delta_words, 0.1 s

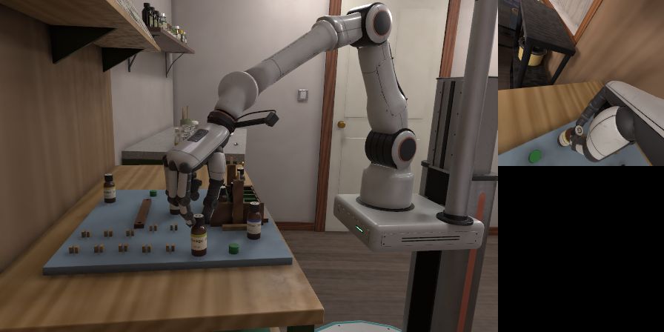R -100 260 715, 0 100 0, -70 0 -72, 7, tips 21 46 176, 22 86 178, 9 62 104, -14 58 92, -30 56 83. Base. Camera 365, 1 21 98, 100 -2 0

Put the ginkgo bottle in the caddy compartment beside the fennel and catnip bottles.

R up 11 close 7t502517494i503484494m500500495r500500496l501501496 B500500500
